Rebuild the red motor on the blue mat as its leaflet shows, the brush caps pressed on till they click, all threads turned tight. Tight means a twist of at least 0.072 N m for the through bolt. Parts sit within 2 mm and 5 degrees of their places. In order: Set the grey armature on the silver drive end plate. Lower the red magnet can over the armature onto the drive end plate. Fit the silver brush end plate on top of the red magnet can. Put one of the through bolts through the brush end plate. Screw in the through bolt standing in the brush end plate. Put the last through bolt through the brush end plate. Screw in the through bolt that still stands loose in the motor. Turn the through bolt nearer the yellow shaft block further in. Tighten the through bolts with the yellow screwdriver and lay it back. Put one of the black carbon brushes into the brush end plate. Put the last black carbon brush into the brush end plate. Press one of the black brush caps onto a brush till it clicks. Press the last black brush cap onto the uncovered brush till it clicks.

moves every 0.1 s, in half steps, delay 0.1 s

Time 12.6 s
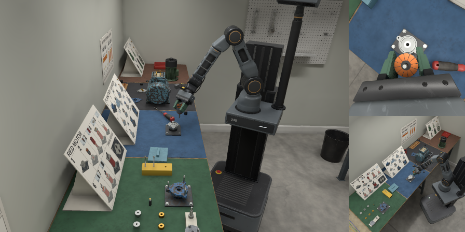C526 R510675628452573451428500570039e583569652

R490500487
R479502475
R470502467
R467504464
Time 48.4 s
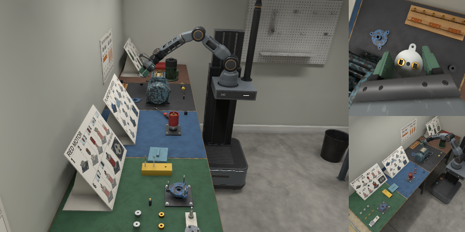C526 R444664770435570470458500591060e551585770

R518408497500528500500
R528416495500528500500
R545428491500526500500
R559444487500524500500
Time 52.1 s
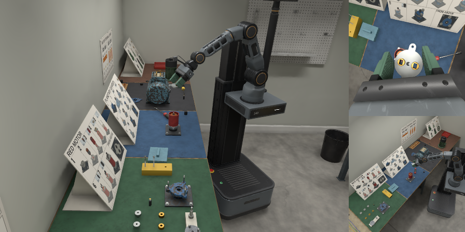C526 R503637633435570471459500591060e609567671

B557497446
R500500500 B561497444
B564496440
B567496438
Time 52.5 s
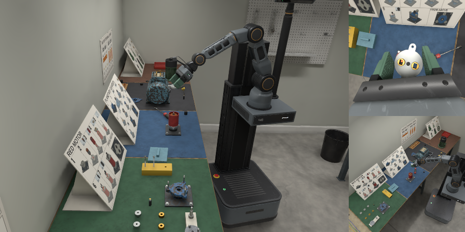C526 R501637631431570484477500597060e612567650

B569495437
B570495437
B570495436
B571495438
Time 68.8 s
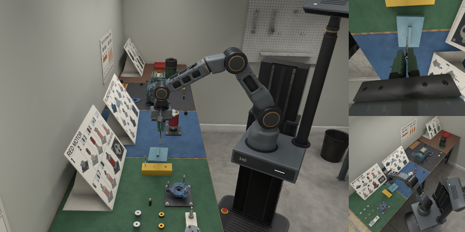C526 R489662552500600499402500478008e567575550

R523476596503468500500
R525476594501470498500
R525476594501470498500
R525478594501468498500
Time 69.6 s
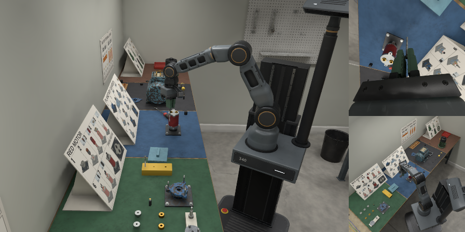C526 R500651594500600499424499435008e574572565

R521492583500474500500
R517506567500478500500
R509518539
R504522514501496498500
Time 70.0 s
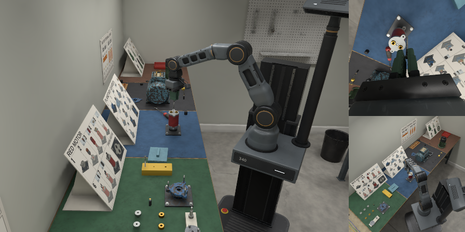C526 R504651611500600499438499422008e574574570

R502514501
hold
hold
R500502500
R500504500
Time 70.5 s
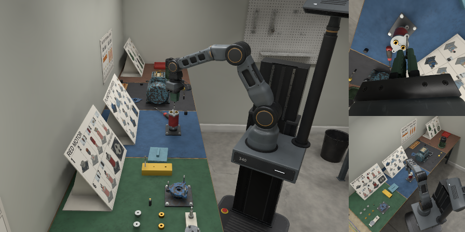C526 R505653612500600500438500421008e573574571

R500508500
R500508500
R500508500
R500508500
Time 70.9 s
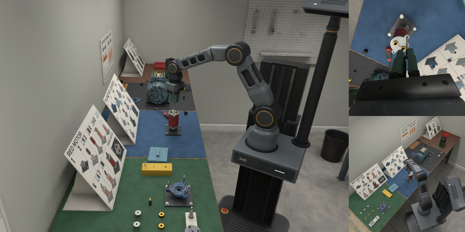C526 R505655612500600500438500421008e573575571

R501508498
R501508498
R500506500
R500504500
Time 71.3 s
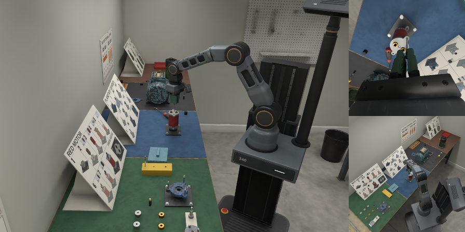C526 R505657612500600500438500421008e573575571

hold
R500500500
hold
R500502500
R500510500
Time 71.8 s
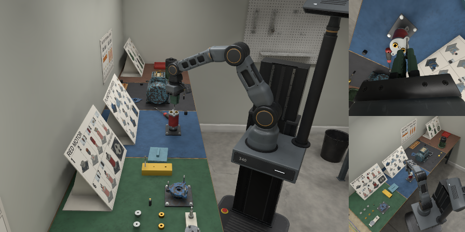C526 R505658612500600500438500421008e572575571

R500520500
R500534500501500498500
R500546500
R500552500
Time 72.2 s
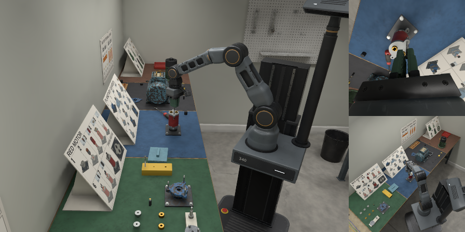C526 R505665612501600500438501421008e570577573

R501550498
R500538500
R500526500
hold
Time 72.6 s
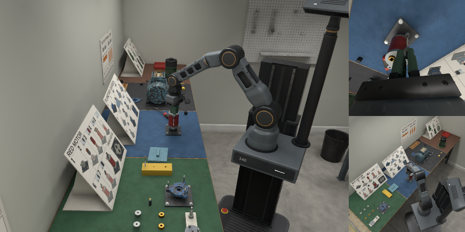C526 R505673612501600500438501421008e567580574

hold
R500500500
hold
hold
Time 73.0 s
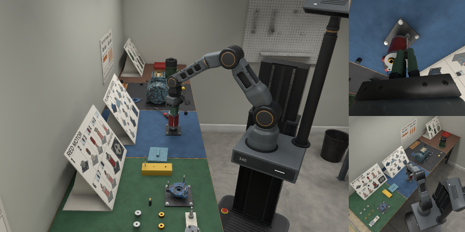C526 R505674612501600500438501421008e567580574

R500500500502500501500
hold
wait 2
R498502499
hold
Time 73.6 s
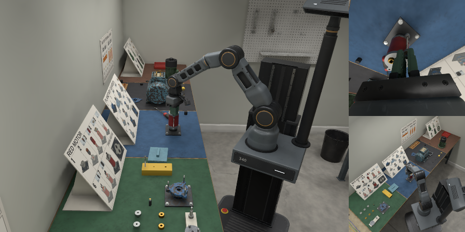C526 R505674612501600501438501421008e567580574

R500500500
hold
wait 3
R501502498
hold
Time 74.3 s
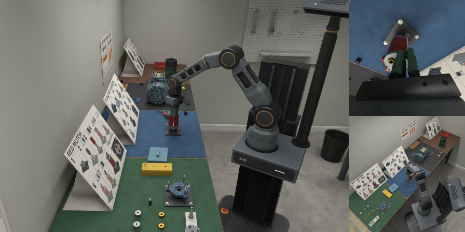C526 R505675612501600501438501422008e567580574

R500502500
R500502500
R500504500
R500504500
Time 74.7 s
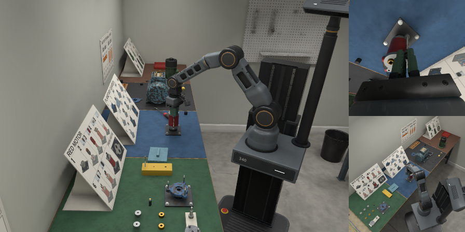C526 R505675612501600501438501421008e567580574

hold
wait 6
R500500500499500502500
R500500500499506502500
R500500500499544502500
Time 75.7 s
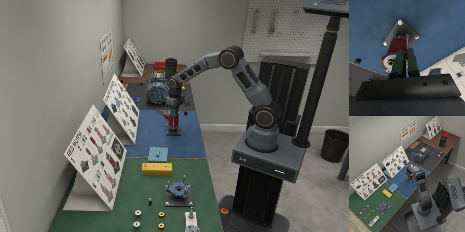C526 R505675612500600500438500422008e567580574

R500500500499584502500
R500500500499598502500
R500500500499600502500
R500500500499604502500
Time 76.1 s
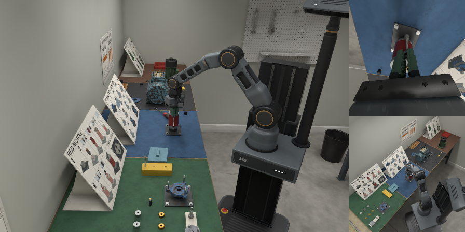C526 R505675612500600500404500472008e567580574

R502500501499604502500
R502500501497602500500
R502500501498602499500
R502500501500604500500
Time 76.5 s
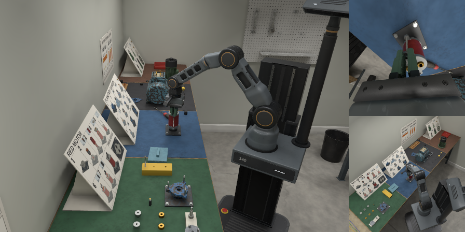C526 R504675612499600499413500549008e567580575

R503500500500604500500
R503500500498602499500
R503500500498602499500
R503500500500602500500
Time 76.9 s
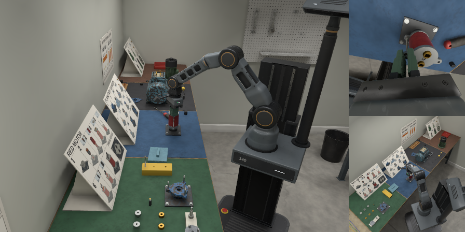C526 R504675612499600500473500596008e567580575

R503500500500596500500
R504500498498558499500
R504500498498520499500
hold
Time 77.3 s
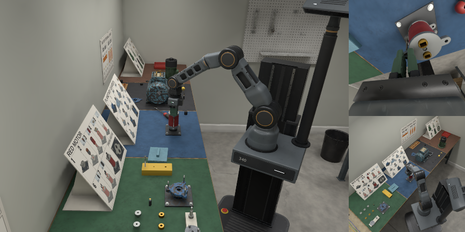C526 R504675612499600500528500596008e567580575

hold
R500500500500500500500
hold
hold
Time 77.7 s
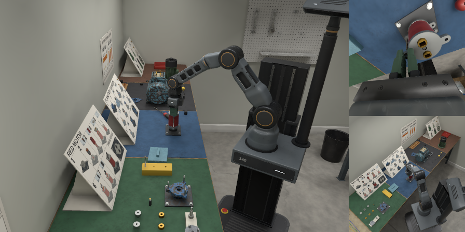C526 R504675612499600500530500596008e567580575

hold
R500500500500500500510
R500500500500500500506
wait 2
R501500498500496500500
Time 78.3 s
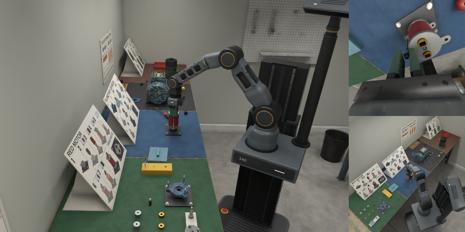C526 R504675612499600500530500596014e567580575

R501500498500462500500
R501500498501422498500
R503500500501404498500
R501502498500398500500
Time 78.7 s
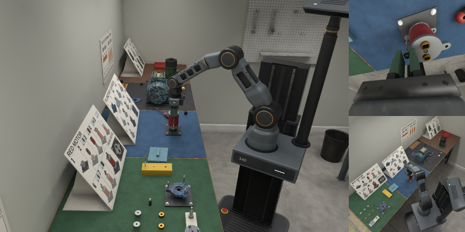C526 R505675612500600500490500600014e567580574

R500502500500396500500
R500502500501398498500
R500500500501398498500
R500500500500396500500
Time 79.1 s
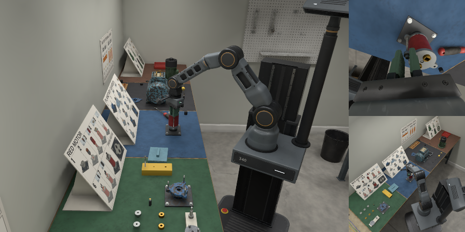C526 R505676612500600500423500563014e567580574

R500502500500398500500
R500502500500398500500
R500500500500398500500
R500498500500398500500
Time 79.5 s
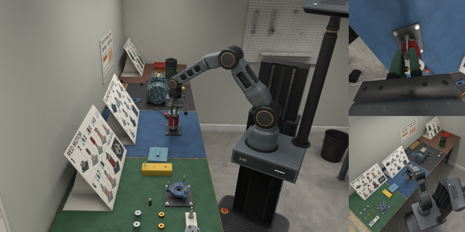C526 R505676612500600500401500489014e567580575

R500498500501398498500
R500500500503398500500
R500500500500396500500
R500500500500396500500
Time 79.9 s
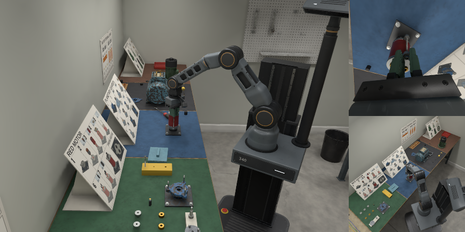C526 R505676612500600500446500416014e567580575

R500500500500398500500
R500500500501398498500
R500500500501398498500
R500500500500398500500
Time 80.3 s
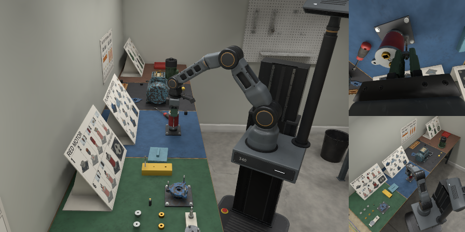C526 R505676612500600500511500401014e567580575

R500500500500398500500
R500500500502398501500
R500500500502396501500
R500500500500396500500
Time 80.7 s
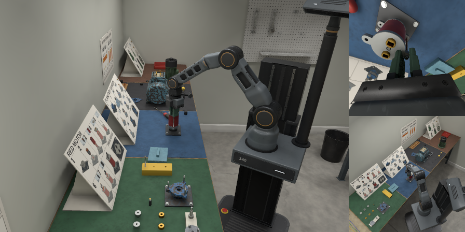C526 R505676612499600500578500438014e567580575

R500500500501398498500
R500500500501398498500
R500500500500398500500
R500500500500400500500
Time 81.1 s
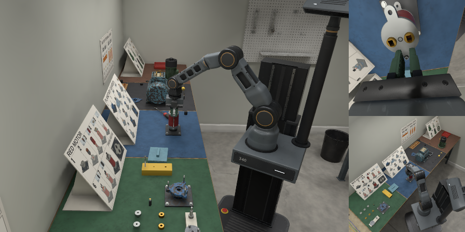C526 R505676612500600500599500512014e567580575

R500500500502432501500
hold
R500498500500496500500
R500500500500500500486
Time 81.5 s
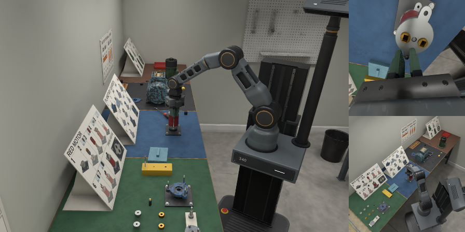C526 R505676612499600500587501550014e567580575

hold
hold
hold
hold
hold
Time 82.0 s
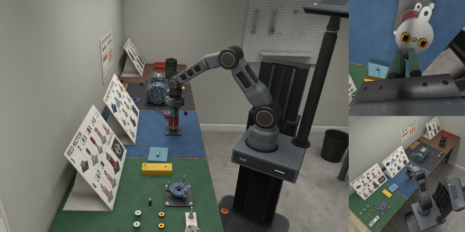C526 R505676612499600500587501550008e567580575

R500498500500504500500
R500498500498536499500
R500498500498576499500
R500498500500598500500
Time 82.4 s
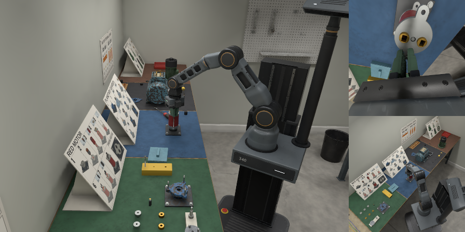C526 R505676612500600500595500532008e567580575

R500498500500602500500
R501498498500602500500
R501498498500602500500
R503498500499604502500
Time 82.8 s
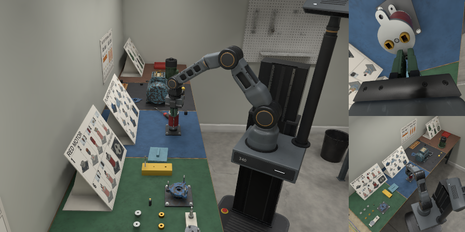C526 R504676612500600500590500456008e567580575

R503498500499604502500
R503498500500602500500
R503498500498602499500
R503498500497604500500
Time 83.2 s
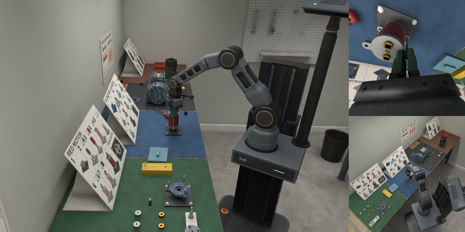C526 R504676612499600500532500405008e567580575

R503498500499602502500
R501498498500602500500
R501498498498604499500
R503498497497604500500
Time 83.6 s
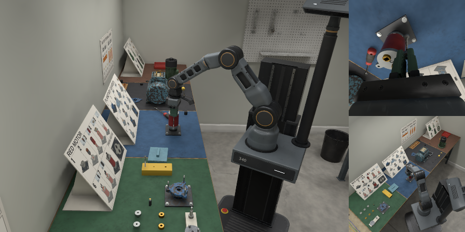C526 R504676612500600500454500411008e567580575

R503498497499602502500
R501498498500602500500
R501498498498602499500
R501498498497602500500
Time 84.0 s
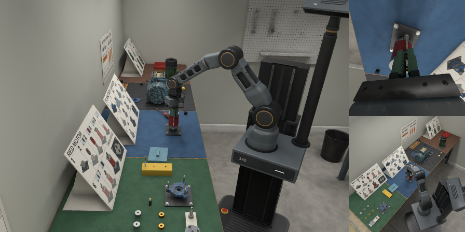C526 R505676612500600500405500470008e567580575

R501498498499604502500
R501498498500604500500
R501498498499602502500
R501498498499602502500
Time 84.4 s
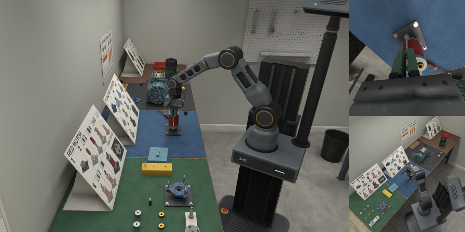C526 R505676612500600500412500547008e567580575

R501498498500602500500
R501498498500602500500
R501498498499604502500
R501498498499604502500
